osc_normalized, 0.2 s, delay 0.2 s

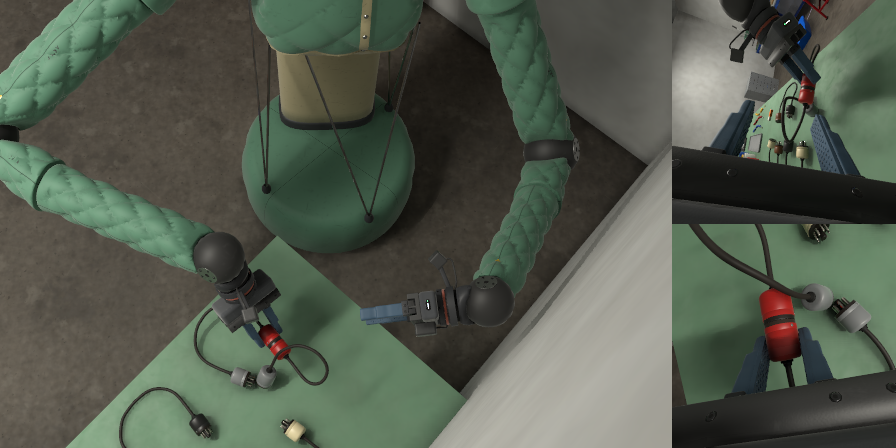R 716 -163 68, 45 34 -82, 60 -80 0, 31. L 718 23 165, 2 -98 -21, -13 20 -97, 60. Camera 1066 -88 1502, -37 4 -93, 5 100 2

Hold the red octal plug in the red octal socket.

[-0.001, 0.007, -0.067, -0.013, 0.002, -0.014, 1.00, 0.000, 0.000, 0.000, 0.000, 0.000, 0.000, -0.10]
